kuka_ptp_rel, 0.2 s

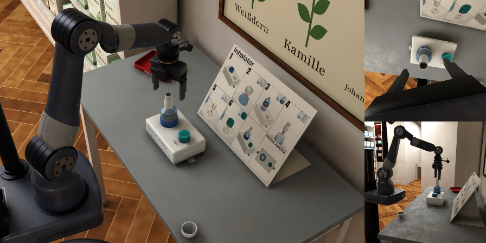R joints -23 28 81 0 71 166, 477 173 209, 0 -1 -100, 59 -81 0, 92. Torso joints 502. Camera 53 -981 1217, 28 68 -68, 93 -38 0

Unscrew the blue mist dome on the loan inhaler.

PTP_REL {A1 -0.38, A2 1.76, A3 2.71, A4 -0.04, A5 -5.12, A6 -0.57}
GRIP(78.0)
